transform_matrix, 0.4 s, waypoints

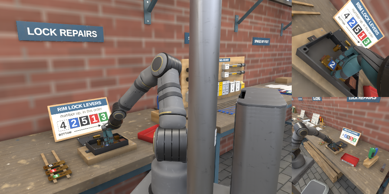R 474 -202 929, -1 0 -100, 91 -42 -1, 23, tips 13 10 104, 20 46 106, 5 46 105. Base. Camera -140 523 1352, 47 -86 -20, -88 -47 -3
matrix: 0.423 0.906 -0.006 0.474 0.906 -0.423 0.002 -0.202 -0.001 -0.006 -1.000 0.929; gripper: 0.023; thumb: 0.013 0.010 0.104; index: 0.020 0.046 0.106; middle: 0.005 0.046 0.105
base: 0.000 0.000 0.000

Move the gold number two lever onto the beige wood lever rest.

matrix: 0.431 0.902 -0.006 0.475 0.902 -0.431 0.002 -0.203 -0.001 -0.006 -1.000 0.944; gripper: 0.008; thumb: 0.014 0.022 0.103; index: 0.019 0.040 0.103; middle: 0.005 0.043 0.103
